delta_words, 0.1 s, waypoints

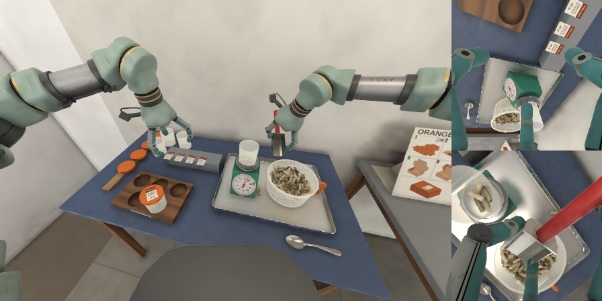R 185 333 482, -21 89 39, 97 14 20, 88, tips 0 -11 147, 67 40 145, -53 42 145. L -180 300 402, 7 98 16, -60 -9 80, 96, tips 0 56 146, 48 -28 146, -49 -28 146. Base. Head 0 40. Camera 1369, 0 65 76, 100 0 0

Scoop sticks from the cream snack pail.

R right 23 down 50 near 8 tipaway 22 ccw 29 tipleft 3 close 15t500522486i499490502m505479502 L right 0 tipaway 0 close 1t500500500i500500500m500500500 B500500500 E500500
